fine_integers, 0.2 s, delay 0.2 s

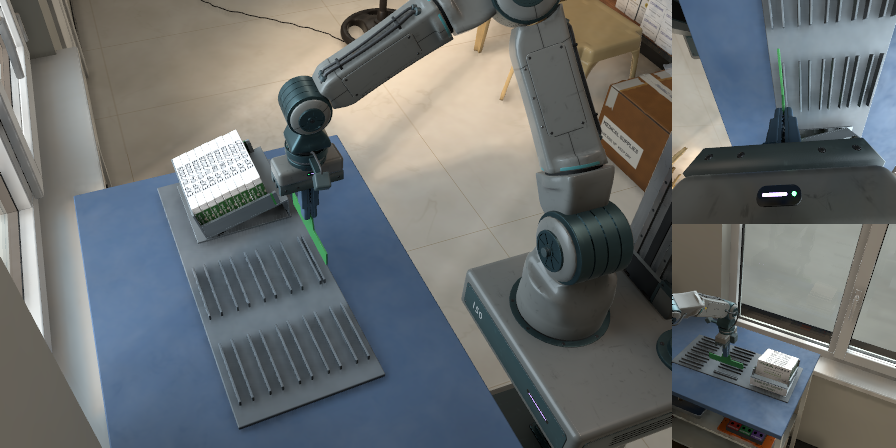R 411 -276 143, 0 -1 -100, 100 5 0, 2. Base. Camera 648 541 976, -23 -66 -71, -94 34 0
41094,-27589,14278,21590,22685,-93,173,0,0,0

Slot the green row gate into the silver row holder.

41925,-31968,21350,21735,22835,-501,0,-1,-2,0
